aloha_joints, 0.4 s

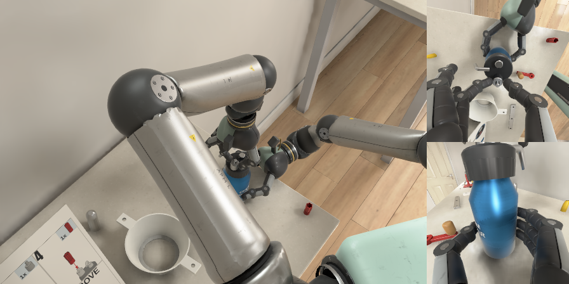R joints 57 12 -90 48 -31 62 120, 529 125 53, -29 95 -9, 96 29 0, 62, tips 0 -42 144, 23 38 146, 0 38 146, -23 38 146. L joints 123 25 -129 108 -58 21 -152, 514 145 185, 0 -1 -100, -78 -63 0, 18, tips 0 19 145, 23 -78 145, 0 -17 147, -23 -77 145. Torso joints 802. Base. Camera -87 417 1139, 56 -20 -80, -28 -96 4
[2.147, 0.436, -2.250, 1.890, -1.018, 0.361, -2.650, 0.14, 0.000, 0.019, 0.145, 0.023, -0.078, 0.145, 0.000, -0.017, 0.147, -0.023, -0.077, 0.145, 1.002, 0.206, -1.566, 0.835, -0.543, 1.085, 2.094, 0.50, 0.000, -0.042, 0.144, 0.023, 0.038, 0.146, 0.000, 0.038, 0.146, -0.023, 0.038, 0.146, 0.802, 0.000, 0.000, 0.000]

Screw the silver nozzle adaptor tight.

[2.080, 0.488, -2.135, 1.883, -1.130, 0.324, -1.890, 0.21, 0.000, 0.023, 0.145, 0.023, -0.091, 0.138, 0.000, -0.021, 0.146, -0.023, -0.091, 0.137, 1.002, 0.206, -1.566, 0.834, -0.544, 1.083, 2.096, 0.38, 0.000, -0.008, 0.135, 0.023, 0.019, 0.143, 0.000, 0.019, 0.143, -0.023, 0.019, 0.143, 0.802, 0.000, 0.000, 0.000]
